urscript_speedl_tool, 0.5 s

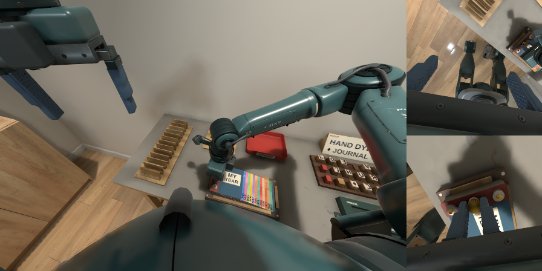R 51 447 233, 0 100 0, 37 0 93, 19. L -184 132 189, 0 100 0, 99 0 14, 110. Base. Head -8 47. Camera 531, 0 73 69, 100 0 0

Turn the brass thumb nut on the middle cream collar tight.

speedl(in_tool([0.000, 0.000, 0.000, 0.00, 0.00, 2.26]), a=5) # right
rq_move(229) # right
speedl(in_tool([0.000, 0.000, 0.000, 0.00, 0.00, 0.00]), a=5) # left
rq_move(0) # left
set_base([0.000, 0.000, 0.000])
set_head([0.00, 0.00])
